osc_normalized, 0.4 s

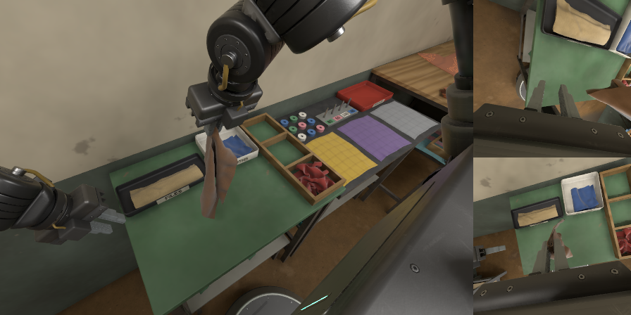R 446 3 340, 42 -1 -91, -6 -100 -2, 9. L 484 252 153, 0 -42 -91, -7 -91 41, 27. Base. Camera 161 175 615, 52 -43 -74, -60 -80 5

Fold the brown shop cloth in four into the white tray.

[-0.003, 0.138, -0.021, 0.000, 0.000, 0.000, 0.90, 0.004, 0.018, -0.008, -0.017, 0.000, 0.000, 0.51, 0.000, 0.000, 0.000]
